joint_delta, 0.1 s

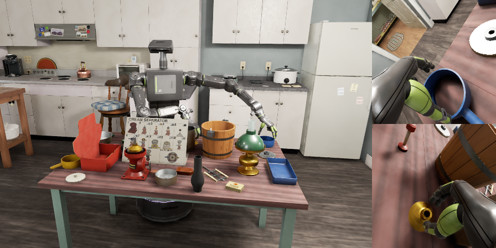R joints 49 -2 -96 101 16 -78 66, 298 179 51, 0 0 -100, 77 64 0, 40, tips 15 19 124, 23 74 125, 6 74 125, -10 40 66, -22 39 59. L joints 58 75 -83 58 72 -32 37, 467 684 79, 0 1 -100, -77 -63 -1, 96, tips 15 12 123, 24 -106 124, 6 -106 125, -10 -40 66, -21 -39 60. Torso joints 431. Base. Camera 2152 -345 748, -93 23 -30, 24 97 1

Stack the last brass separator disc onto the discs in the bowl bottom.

R496501497493496508500501t500501501m500500500r500500500l500500500 Lt500500500i500500500m500500500r500499499l500500500 B500500500
